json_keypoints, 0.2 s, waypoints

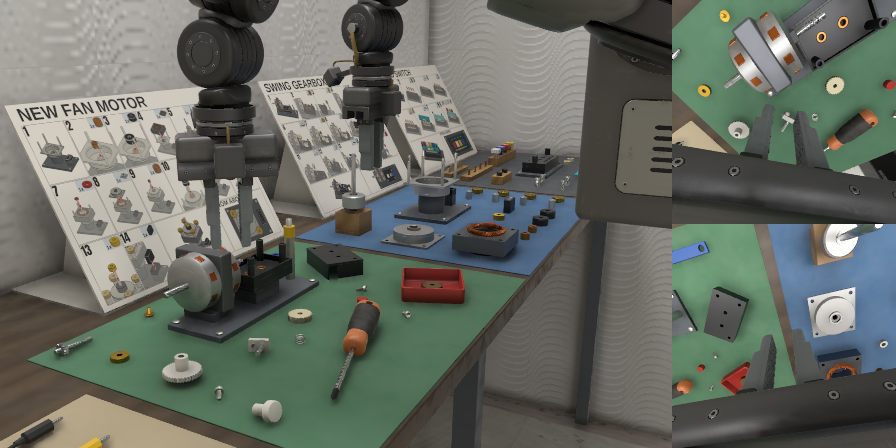R 511 -256 152, 0 0 -100, -4 -100 0, 19. L 519 120 122, 0 0 -100, -75 -66 0, 23. Base. Camera 57 739 345, 45 -85 -26, -89 -46 -1
{"right": {"points": [510.4, -255.5, 271.6, 511.3, -235.9, 151.6, 509.8, -275.3, 151.6]}, "left": {"points": [519.4, 119.8, 242.3, 503.3, 105.6, 122.3, 535.4, 133.7, 122.3]}, "base": [0.0, 0.0, 0.000]}

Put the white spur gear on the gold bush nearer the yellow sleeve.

{"right": {"points": [510.5, -255.4, 271.6, 511.4, -235.8, 151.6, 509.9, -275.2, 151.7]}, "left": {"points": [509.2, 181.0, 223.2, 491.2, 169.5, 103.2, 527.2, 192.1, 103.2]}}
